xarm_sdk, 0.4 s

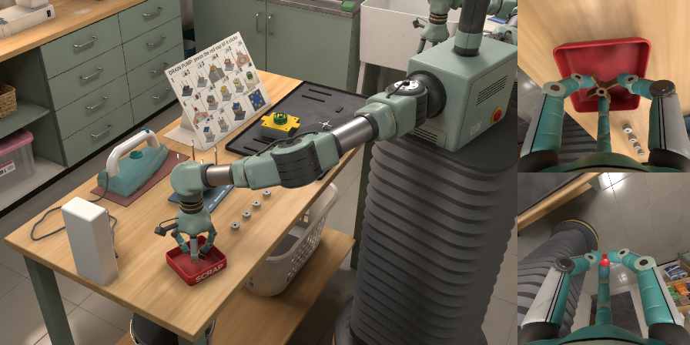R 334 -398 226, 0 0 -100, -63 -78 0, 10, tips 0 -11 147, 12 7 146, -11 7 147. L 301 694 45, 0 0 -100, 94 35 0, 36, tips 0 31 146, 20 -12 146, -20 -12 146. Base. Camera -609 1332 1060, 60 -57 -57, -69 -72 0
right.set_servo_cartesian([334.4, -398.3, 225.8, -179.9, -0.2, -39.0])
right.set_gripper_position(57)
right.move_thumb(0.0, -11.4, 146.7)
right.move_index(12.3, 6.9, 146.0)
right.move_middle(-11.0, 6.6, 146.9)
left.set_servo_cartesian([301.1, 694.4, 45.3, -179.9, 0.0, 110.7])
left.set_gripper_position(213)
left.move_thumb(0.0, 30.6, 146.1)
left.move_index(20.2, -11.7, 145.9)
left.move_middle(-20.4, -11.7, 145.8)
base.move(0.0, 0.0, 0.0)

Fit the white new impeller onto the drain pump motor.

right.set_servo_cartesian([334.0, -398.4, 225.9, -179.9, -0.2, -39.0])
right.set_gripper_position(0)
right.move_thumb(1.0, -5.8, 144.4)
right.move_index(3.1, 1.0, 141.0)
right.move_middle(-4.0, 3.6, 143.9)
left.set_servo_cartesian([315.6, 641.2, 94.9, -179.9, 0.0, 111.2])
left.set_gripper_position(83)
left.move_thumb(0.0, 19.5, 142.2)
left.move_index(9.1, -3.8, 140.1)
left.move_middle(-10.1, -4.5, 140.0)
base.move(0.0, 0.1, 0.0)
